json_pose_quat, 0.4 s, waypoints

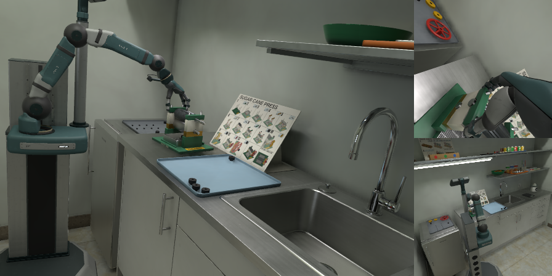R 59 613 1079, 22 7 -97, -29 96 0, 86, tips 15 -4 124, 21 97 125, 4 98 125. Base. Camera 1635 107 1371, -89 39 -25, 37 92 12
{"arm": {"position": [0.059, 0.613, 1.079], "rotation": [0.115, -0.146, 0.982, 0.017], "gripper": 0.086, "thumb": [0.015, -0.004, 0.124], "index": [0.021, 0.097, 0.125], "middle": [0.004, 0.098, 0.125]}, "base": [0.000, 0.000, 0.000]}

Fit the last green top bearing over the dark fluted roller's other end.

{"arm": {"position": [0.059, 0.613, 1.075], "gripper": 0.071, "thumb": [0.018, 0.038, 0.122], "index": [0.020, 0.068, 0.125], "middle": [0.004, 0.083, 0.124]}}
